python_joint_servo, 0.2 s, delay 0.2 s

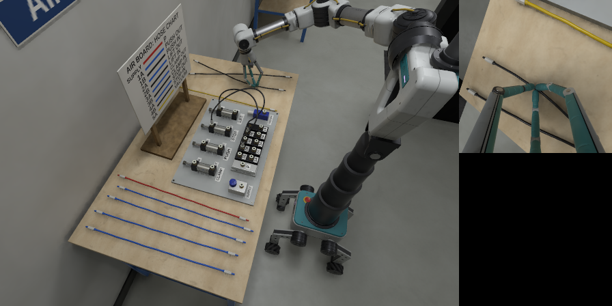R joints 68 47 -89 71 88 -87 25, 540 -412 865, -31 0 -95, 95 -1 -31, 4, tips 0 -9 201, 6 3 201, -8 5 201. Torso joints 489. Base. Camera 331 692 1841, 17 -53 -83, -95 -30 -1
arm.servo_j([1.193, 0.827, -1.558, 1.248, 1.535, -1.519, 0.431])
arm.gripper.move(0.004)
arm.move_thumb(0.000, -0.009, 0.201)
arm.move_index(0.006, 0.003, 0.201)
arm.move_middle(-0.008, 0.005, 0.201)
torso.move(0.489)
base.move(0.000, 0.000, 0.000)

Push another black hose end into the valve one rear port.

arm.servo_j([1.190, 0.827, -1.559, 1.246, 1.535, -1.515, 0.429])
arm.gripper.move(0.000)
arm.move_thumb(0.000, -0.001, 0.198)
arm.move_index(-0.004, -0.002, 0.197)
arm.move_middle(0.000, 0.000, 0.198)
